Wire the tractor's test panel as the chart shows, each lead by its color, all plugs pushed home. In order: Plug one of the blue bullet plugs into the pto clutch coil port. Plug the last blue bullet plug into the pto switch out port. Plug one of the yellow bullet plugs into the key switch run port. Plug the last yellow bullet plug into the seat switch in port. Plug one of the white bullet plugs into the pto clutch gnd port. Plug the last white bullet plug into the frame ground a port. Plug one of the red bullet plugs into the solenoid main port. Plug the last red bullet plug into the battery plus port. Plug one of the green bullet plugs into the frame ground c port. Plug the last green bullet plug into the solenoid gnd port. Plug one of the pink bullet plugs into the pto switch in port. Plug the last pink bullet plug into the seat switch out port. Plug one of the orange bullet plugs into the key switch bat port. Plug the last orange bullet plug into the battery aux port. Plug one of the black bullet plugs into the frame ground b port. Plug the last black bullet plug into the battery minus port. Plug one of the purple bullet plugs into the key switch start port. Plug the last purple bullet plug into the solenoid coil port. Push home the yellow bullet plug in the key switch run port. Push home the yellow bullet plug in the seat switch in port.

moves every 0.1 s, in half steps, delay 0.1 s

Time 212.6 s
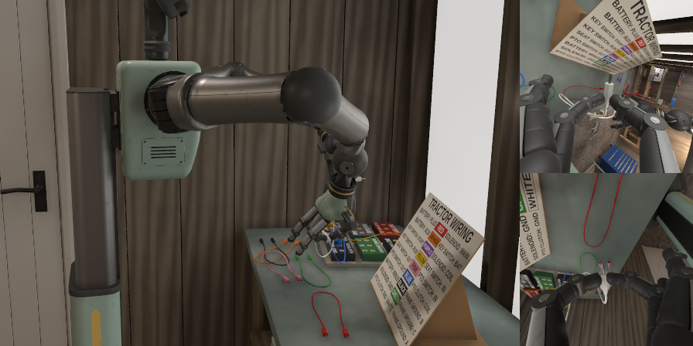C511 R542596577485588545410506457005t500485629i523580644m500508631r477581644e516511483 L563576638529564429517423438004t500513644i523422645m500491646r477411640e477508729

R545416464532472487500i500502499r500502499e456492465 L497496502
R546414465530476487500i500505498r500504498e467490477 L498496501
R535430473522484490500i500505497m500496498r500504498e479492488 L498496501
R523454481513490494500t500502499i500505497r500504498
R510476493i500504498r500504498
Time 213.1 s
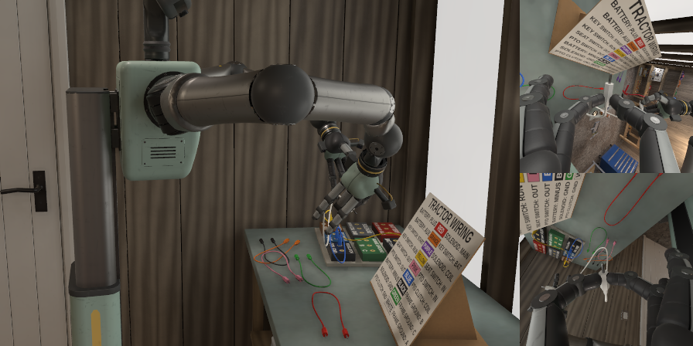C511 R553577569483577562421527445005t500485629i523584642m500508631r477584642e507509476 L563575638529564429517423438004t500513644i523422645m500491646r477411640e477508729

Ri500504498r500504498 L497498502
R498498501500500500500i500503498r500503498
Rr500503498
Ri500502499
Ri500502499
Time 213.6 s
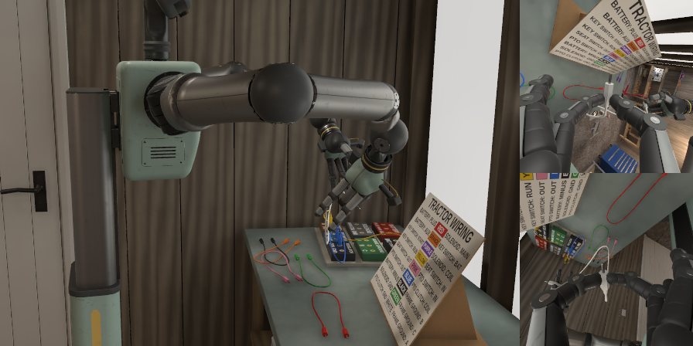C511 R554576569483576562422527444005t500485629i523590639m500508631r477589639e507509476 L563575638529564429517423438004t500513644i523422645m500491646r477411640e477508729

Rr500502499
R495500503i500501499
Rr500501499 L495498503
hold
hold
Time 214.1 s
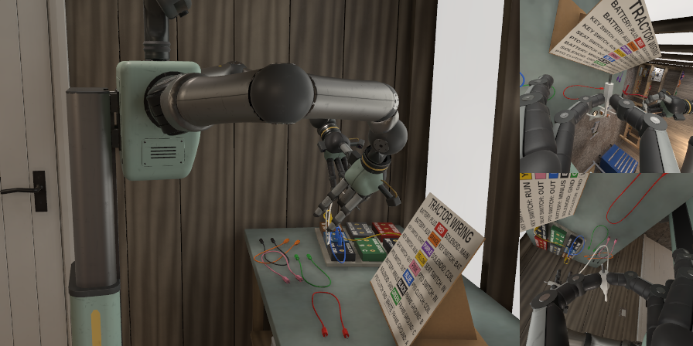C511 R553576569483577562422527444005t500485629i523591638m500508631r477591638e507509476 L563575639529564429517423438004t500513644i523422645m500491646r477411640e477508729

L497500500
hold
B500500497
B500501489
B500503477
B500504464
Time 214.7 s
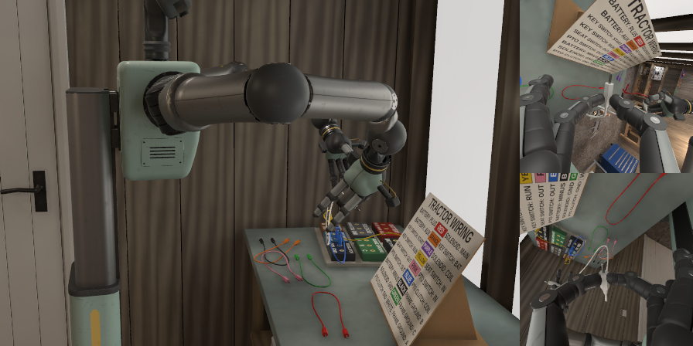C511 R552576565485577562420527447005t500485629i523591638m500508631r477591638e502509474 L564575635527564428515423437004t500513644i523422645m500491646r477411640e481508727

B500505452
B501507442
B501508435
B501508429
B500508425
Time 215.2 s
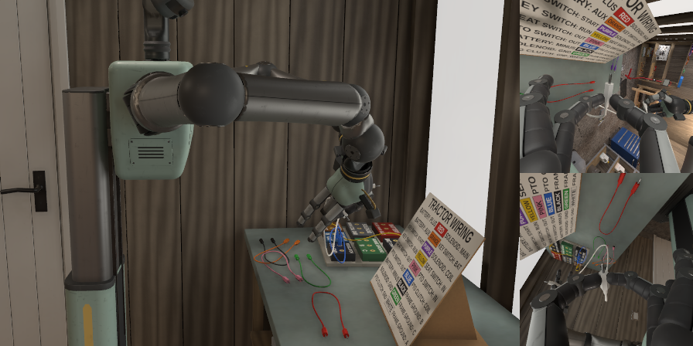C511 R541576541499577564410527466005t500485629i523591638m500508631r477591638e472509463 L568575606510564424501423436004t500513644i523422645m500491646r477411640e508508715

B500508423
B501508424
B501508427
B501508432
B500507438
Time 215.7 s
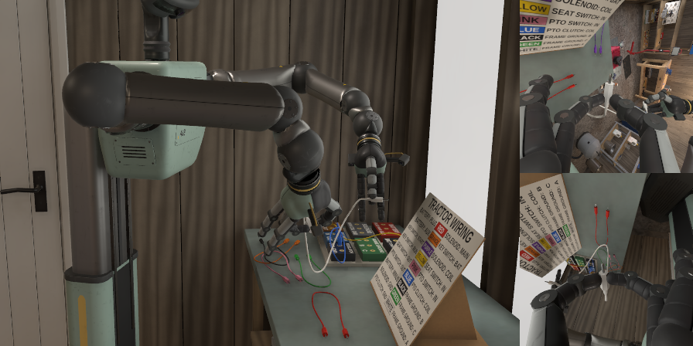C511 R520576515517576562404527492005t500485629i523591638m500508631r477591638e432509459 L564575570489564424483424438004t500513644i523422645m500491646r477411640e536508692

B500506447
B500505458
B500503469
B500502481
hold
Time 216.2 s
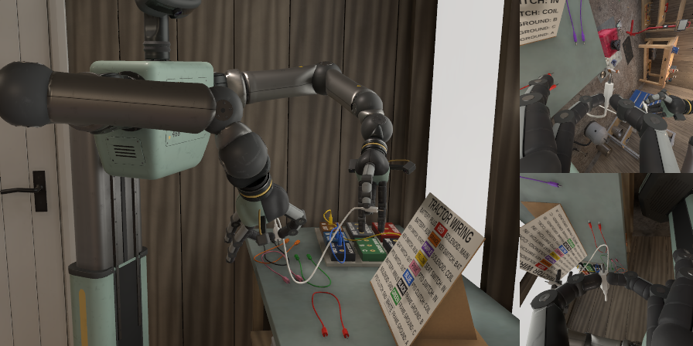C511 R506576504526576559404527506005t500485629i523591638m500508631r477591638e411509462 L557575552478564427474424441004t500513644i523422645m500491646r477411640e548508677

hold
hold
hold
hold
hold
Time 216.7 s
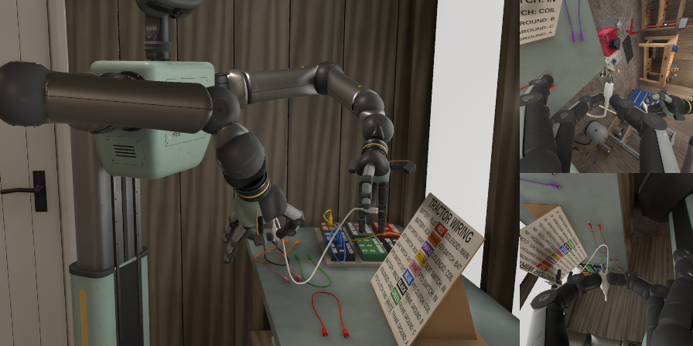C511 R506576504526577559404527506005t500485629i523591638m500508631r477591638e411509462 L558575553478564426474423441004t500513644i523422645m500491646r477411640e548508677

hold
R510506525 L500506532502498503500
R521514551 L502512562507494507500
R532520578 L505518594512490514500
R540526592 L506522613517488517500
